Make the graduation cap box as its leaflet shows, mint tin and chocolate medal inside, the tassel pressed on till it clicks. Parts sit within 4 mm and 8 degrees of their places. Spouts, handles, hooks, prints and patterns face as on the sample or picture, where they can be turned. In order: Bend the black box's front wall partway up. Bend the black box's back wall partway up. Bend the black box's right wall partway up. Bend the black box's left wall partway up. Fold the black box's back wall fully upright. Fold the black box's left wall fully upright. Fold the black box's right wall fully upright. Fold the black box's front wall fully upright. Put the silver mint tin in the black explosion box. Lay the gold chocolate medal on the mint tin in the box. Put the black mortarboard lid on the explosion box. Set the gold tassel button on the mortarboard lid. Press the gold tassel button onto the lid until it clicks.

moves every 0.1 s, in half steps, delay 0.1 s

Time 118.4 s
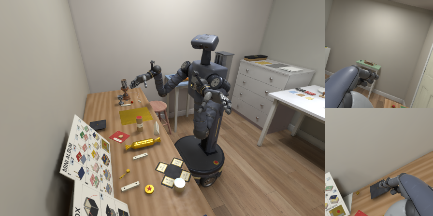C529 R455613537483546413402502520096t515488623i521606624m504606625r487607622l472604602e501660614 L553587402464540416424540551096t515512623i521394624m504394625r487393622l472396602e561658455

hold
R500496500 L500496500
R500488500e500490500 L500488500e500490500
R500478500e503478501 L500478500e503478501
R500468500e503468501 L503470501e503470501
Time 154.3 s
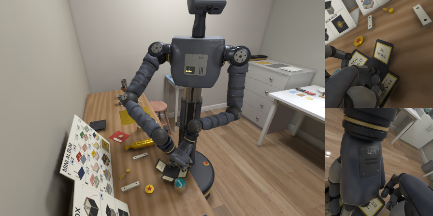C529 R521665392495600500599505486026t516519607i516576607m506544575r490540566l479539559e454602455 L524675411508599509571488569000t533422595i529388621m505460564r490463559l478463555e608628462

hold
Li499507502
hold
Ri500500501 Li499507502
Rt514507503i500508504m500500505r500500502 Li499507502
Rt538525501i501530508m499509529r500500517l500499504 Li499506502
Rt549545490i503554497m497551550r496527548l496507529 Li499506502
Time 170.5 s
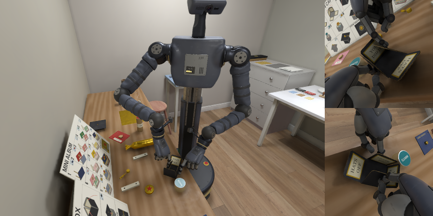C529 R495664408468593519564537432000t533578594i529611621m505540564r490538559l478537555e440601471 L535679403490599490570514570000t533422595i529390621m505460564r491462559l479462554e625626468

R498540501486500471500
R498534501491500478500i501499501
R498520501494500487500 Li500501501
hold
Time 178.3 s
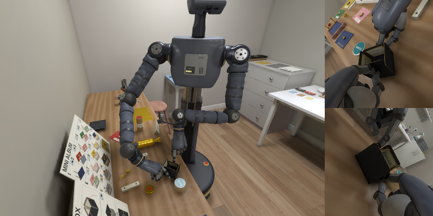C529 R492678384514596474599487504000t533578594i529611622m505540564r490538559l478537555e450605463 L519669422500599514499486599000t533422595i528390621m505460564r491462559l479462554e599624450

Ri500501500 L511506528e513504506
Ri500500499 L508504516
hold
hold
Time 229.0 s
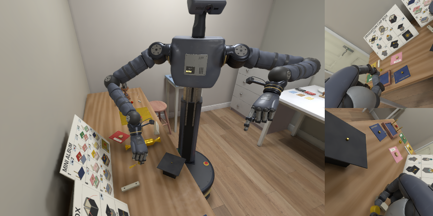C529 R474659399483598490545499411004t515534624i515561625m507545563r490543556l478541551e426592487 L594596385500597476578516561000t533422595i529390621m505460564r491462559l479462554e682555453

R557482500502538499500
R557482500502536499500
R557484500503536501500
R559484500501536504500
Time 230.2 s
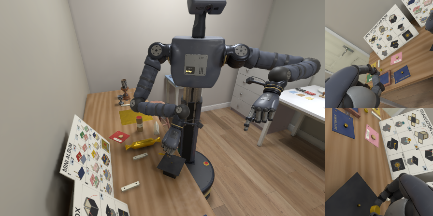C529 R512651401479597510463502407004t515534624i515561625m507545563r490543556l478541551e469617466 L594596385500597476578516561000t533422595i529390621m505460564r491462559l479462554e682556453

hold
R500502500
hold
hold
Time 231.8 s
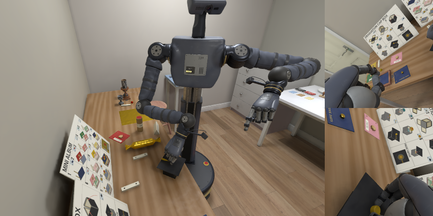C529 R512659398479597513456502410004t515534624i515561625m507545563r490543556l478541551e472618466 L594596385500597476577516561000t533422595i529390621m505460564r491462559l479462554e682556453

Rt501509498i501491498
Rt501504499i501496499
Rt500499500i500501500
Rt500498500i500502500
Rt500497500i500503500
Rt500496500i500504500
Rt500496500m500500501r500499501l500500501
Rt500497500m500499505r500498504l500500503
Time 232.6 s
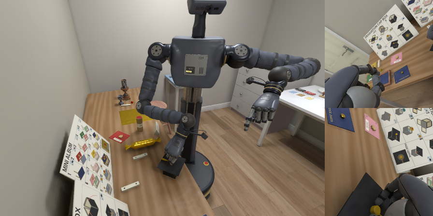C529 R513659398479597513456502410010t515530624i516565625m507545563r490543556l478541551e472618466 L594596385499597476578516561000t533422595i529390621m505460564r491462559l479462554e682556453

Rt500498500m500498507r500499503l500499503
Rm500498505r500498506l501498505
R500498500499500498500t500499500m500499504r500500504l500499503
R499488503495500491500r500500504l500500503
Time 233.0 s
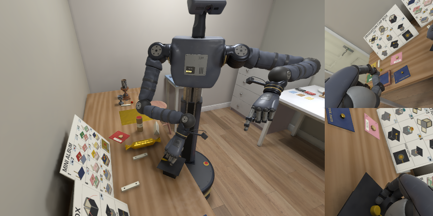C529 R513659398479597513456502410013t515527624i516567625m507543570r490541561l478540556e471618467 L594596385499597476578516561000t533422595i529390621m505460564r491462559l479462554e682556453

R495476504488500483500m500500502r500500502l500500502
R491470503484500476500m500500502r500500502e461498528
R490470501482500472500r500500502l501500501
R492480501489500478500m500501502r500500502l501500501
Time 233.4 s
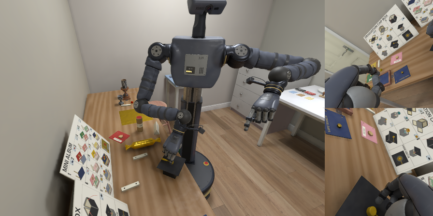C529 R512655398491599505457500410013t515527624i516567625m507542572r490541564l478540558e466618471 L594596385499597476578516561000t533422595i529390621m505460564r491462559l479462554e682556453

Rr500499501
Rl500499501
hold
hold
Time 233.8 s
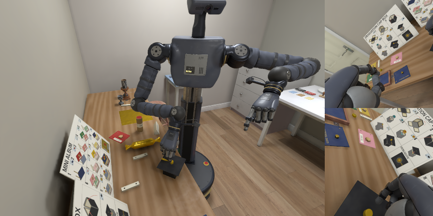C529 R511652398500600500457500410013t515527624i516567625m507543574r490540566l479539559e463618474 L594596385500597476577516561000t533422595i529390621m505460564r491462559l479462554e682555453

R499512503
R499526503
R500530500
R500526500
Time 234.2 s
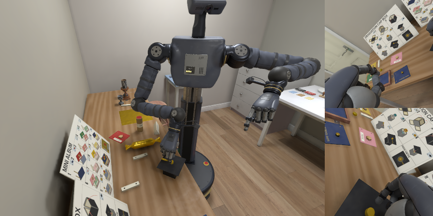C529 R511656398500600500457500410013t515527624i516567625m507543574r490540566l478539559e463619475 L594596385500597476578516561000t533422595i529390621m505460564r491462559l479462554e682555453

R500516500
hold
hold
Rt500502500i499498500
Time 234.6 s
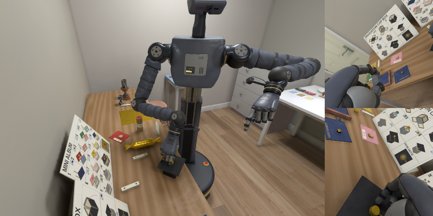C529 R511659398500600500457500410013t515527624i515567625m507543574r490540566l478539559e463619476 L594596385500597476578516561000t533422595i529390621m505460564r491462559l479462554e682555453

Rt500505500i500496500
Ri500495500
Rt500504500i500495500
Rt500504500i500495500
Rt500499500i500498500
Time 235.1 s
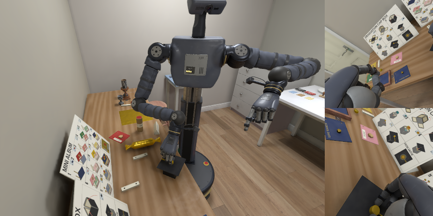C529 R511659398500600500457500410007t515531624i515563626m507543574r490540566l478539559e463619476 L594596385499597476578516561000t533422595i529390621m505460564r491462559l479462554e682555453

Rt501504499i501495499
Rt501509497i502492497m500500497r500500497l501501498
Rt501512496i502489496
Rm500500497r500500497l501501497
Rt501511497i501489497m500500497r500500497
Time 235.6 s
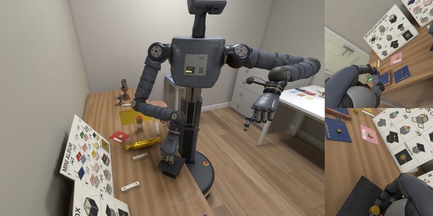C529 R511659398500600500457500410004t515532624i516560625m507543572r490540564l479540558e463619476 L594596385499597476578516561000t533422595i529390621m505460564r491462559l479462554e682555453

Rm500500497r500500497l500500498
Rm500500497r500500497l500500498
hold
Rm500500497r500501497l500501498
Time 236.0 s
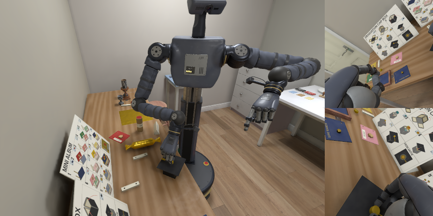C529 R511659398500600500457500410004t515532624i516560625m507543568r490540560l479540554e463619476 L594596385499597476578516561000t533422595i529390621m505460564r491462559l479462554e682555453

Rt501513496i502488496m500500497l500501498
R500500500500506500500t502519494i503482493m500500497l500501498
R500500500500512500500t502520493m500501498r500501498l500501498
R500500500500514500500t502520493i503481492
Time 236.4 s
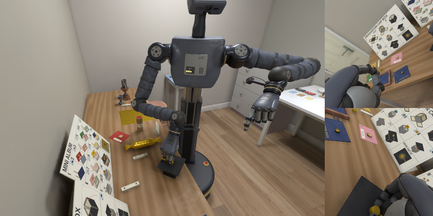C529 R511659398500600500454500411004t515533624i516560625m507544564r490541558l478541552e464620476 L594596385500597476578516561000t533422595i529390621m505460564r491462559l479462554e682555453

R500500500500516500500m500501499r499501499
hold
R500500500500504500500
R500498500i503482493r500501499
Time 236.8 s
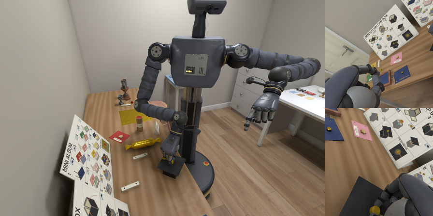C529 R511659398500600500446500416004t515533624i516559625m507545563r490542556l478542551e467621476 L594596385499597476577516561000t533422595i529390621m505460564r491462559l479462554e682555453

Rt502517494i503484494
Rt501507498i501493498r500501500
Rt500499500i500501500r500499500
Rt500498500i500502500
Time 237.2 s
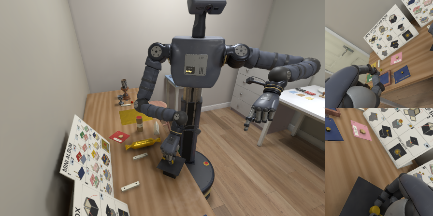C529 R512659398500600500446500416006t515532624i516561625m507545563r490542556l478542551e467621475 L594596385499597476578516561000t533422595i529390621m505460564r491462559l479462554e682555453

Rt500497500i500503500
hold
hold
Ri499502500m500499504r500498502l500499501
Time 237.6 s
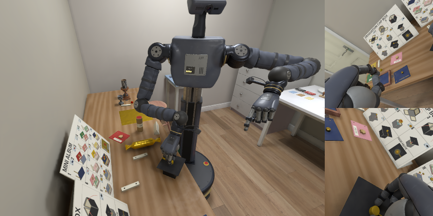C529 R512659398500600500446500416010t515529624i516563625m507545563r490541556l478542551e467621475 L594596385499597476578516561000t533422595i529390621m505460564r491462559l479462554e682555453

Rr500499506l501498505
R500494500m500498505r500499505l500499504
R500486500m499500506l501498504
R500484500r500501504l501498503
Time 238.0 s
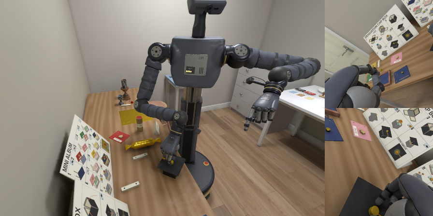C529 R511658398500600500446500416010t515529624i515565625m507543568r490540561l478540555e467621475 L594596385499597476578516561000t533422595i529390621m505460564r491462559l479462554e682555453

R498488501m499501504l501499503
R498494501r500501503
Rm500500502r500500502
Rt500502500i500497500l500500501
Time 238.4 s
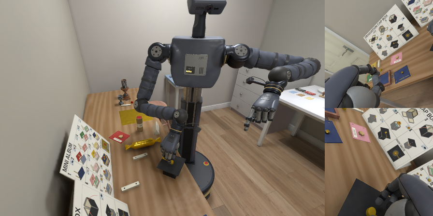C529 R511656398500600500446500416011t515529624i515565625m506543573r490541565l479539559e467620475 L594596385499597476577516561000t533422595i529390621m505460564r491462559l479462554e682555453

Rt500504500i501495500
Rt500504500i501494500
Rt500504500i501494500
Rt500504500i500495500
Ri500497500
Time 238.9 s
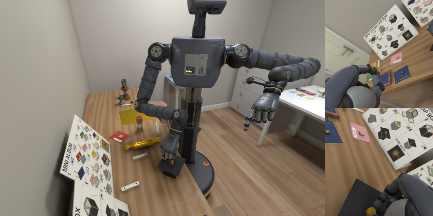C529 R511656398500600500446500416002t515533624i516558626m506543574r490541566l479539559e467620475 L594596385499597476578516561000t533422595i529390621m505460564r491462559l479462554e682555453

Rt499500500
Rt500505499i501493498m500500499r500500499
Rt500500499i500499500m500500501r500499500
R500504500t501504499i501496499m500500499
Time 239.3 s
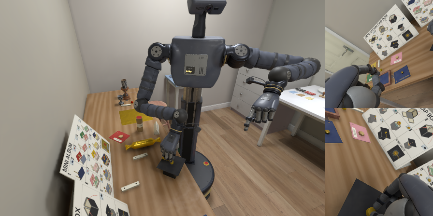C529 R511656398500600500446500416000t515537624i516553625m506543573r490541565l479539559e467620475 L594596385499597476578516561000t533422595i529390621m505460564r491462559l479462554e682555453

R500510500t500500501i500504501m500500501r500500501e495498497
R500514500
R500516500i499504501
R500518500i499503501
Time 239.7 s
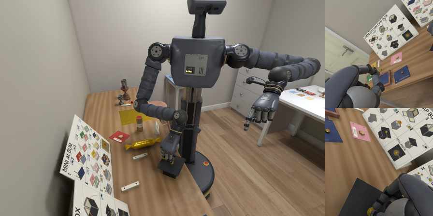C529 R511657398500600500446500416000t515538624i517554625m506543574r490540566l479539559e466620475 L594596386499597476577516561000t533422595i529390621m505460564r491462559l479462554e682556453

R498520501i499503501
R498522501t501498501i499503501
R498520501i499504501
R498514501t501497501
R498506501
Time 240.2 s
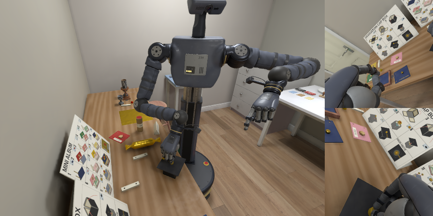C529 R512657398501600499446500416000t514539624i516555625m506543574r490540566l479539559e467620475 L594596386499597476577516561000t533422595i529390621m505460564r491462559l479462554e682556453

R498496501t501496501
R498490501t501494501i499506500
R498490501t501487500i499512499
Rt500491500i499508500
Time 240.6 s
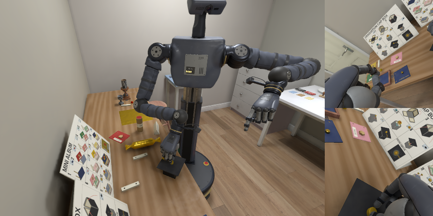C529 R511656398500600500446500416005t515532625i515561625m506544575r490540566l479539559e466620474 L594596385500597476578516561000t533422595i529390621m505460564r491462559l479462554e682556453

Rt500495500i500505500
hold
R500508500i500499500
R500520500
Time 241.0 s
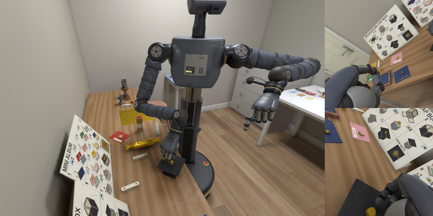C529 R511656398500600500446500416012t515527625i515566625m506544575r490540566l479539559e466620474 L594596385499597476578516561000t533422595i529390621m505460564r491462559l479462554e682556453

R501520502
hold
R500502500
Rt499504500i500497500
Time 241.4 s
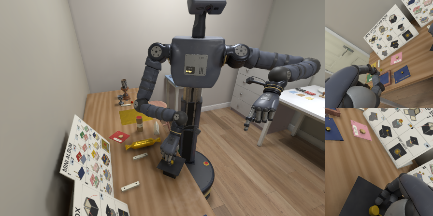C529 R511659398500600500446500416012t515527625i515566626m506543574r490540566l479539559e467621475 L594596385499597476578516561000t533422595i529390621m505460564r491462559l479462554e682556453

Rt500506499i501495499m500500499
Rt500503500i500497500m500500499
Rt500502500m500501500
Rt500501500m500500501
R500498500
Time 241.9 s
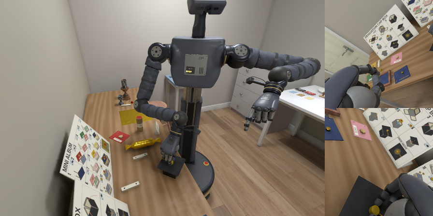C529 R511659398500600500446500416007t515531625i515563626m506544574r490540566l479539559e467621475 L594596385499597476578516561000t533422595i529390621m505460564r491462559l479462554e682556453

R500496500t500501499
R500494500
R500494500t500501499i500499499
R500496500i500498499
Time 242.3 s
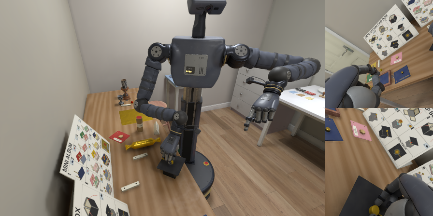C529 R511658398500600500446500416007t515531624i515563626m506543575r490540566l479539559e467621475 L594596385499597476578516561000t533422595i529390621m505460564r491462559l479462554e682556453

hold
R500498500t500502500i500497500m500500499
Rt500506499i501494499m500500498r500500498l500501499
Rt500507498i501494498m500500497r500500497l501500497
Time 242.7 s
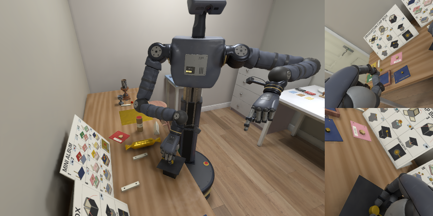C529 R511658398500600500446500416006t515532624i515561626m506544574r490540566l479539559e467621475 L594596385499597476578516561000t533422595i529390621m505460564r491462559l479462554e682556453

R501502502t500503499i500497499m500500497r500500497l501500497
R503504501m500500497r500500497l501500497
R503506501m500500497r500500497l500501498
Rr500500498
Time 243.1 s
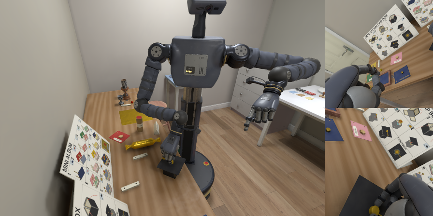C529 R512658398500600500446500416006t515532624i515561625m506544571r490540562l479539556e467621475 L594596385499597476578516561000t533422595i529390621m505460564r491462559l479462554e682556453

R500502500t500501500i500499500m500499500r500500501l500500501
R498502501t500499500i500501500m500500502
Rt500498500i500502500
Rt500497500i500503500
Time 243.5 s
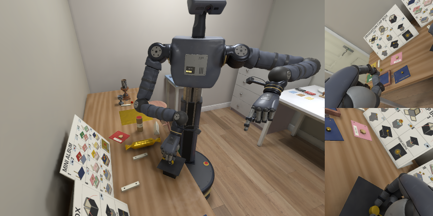C529 R512659398500600500446500416007t515531624i515562625m507543571r490540563l479539556e467621475 L594596385499597476578516561000t533422595i529390621m505460564r491462559l479462554e682556453

R500500500t500497500i500503500
Ri500503500m500500501r500500501l500500501
Rm500500502r500500502l500500502
Rt500499500
R500490500i499501500m500500502r500500502l500500502
R500478500t500497500i499503500
